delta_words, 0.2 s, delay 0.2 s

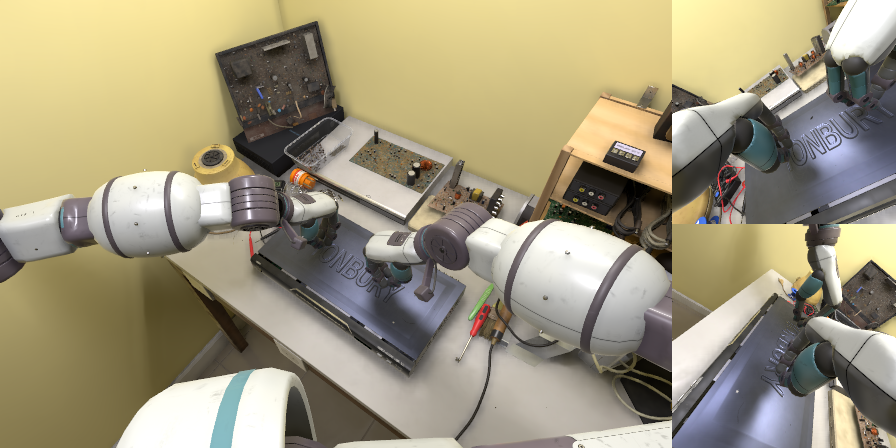R 39 753 429, 0 100 0, -78 0 63, 0, tips 18 52 151, 30 65 153, 6 70 154. L -99 748 534, 0 100 -1, -63 0 -78, 0, tips 20 -52 150, 32 -67 154, 6 -71 154. Camera 1589, -7 79 61, 100 9 0

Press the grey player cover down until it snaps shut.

R right 34 up 68 near 14 tipaway 0 open 41t503476502i500523502m500519501 L left 39 up 67 away 7 tipaway 0 open 40t501524503i498478501m500482501
